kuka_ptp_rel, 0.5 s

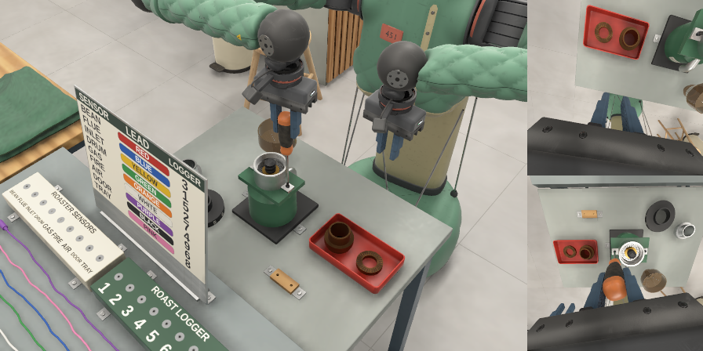R joints 106 33 -85 107 107 -99 -107, 688 -37 297, 1 0 -100, 5 -100 0, 29. L joints 121 47 -106 128 -69 83 68, 568 135 222, 0 0 -100, -17 -99 0, 22. Torso joints 514. Camera 1343 394 989, -55 -42 -72, -56 83 -5

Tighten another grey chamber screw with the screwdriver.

R: PTP_REL {A1 4.62, A2 -0.12, A3 -5.99, A4 -0.37, A5 2.67, A6 4.28, A7 58.88}
R: GRIP(23.4)
L: PTP_REL {A1 -0.09, A2 -0.03, A3 -0.06, A4 -0.05, A5 -0.08, A6 -0.05, A7 -0.03}
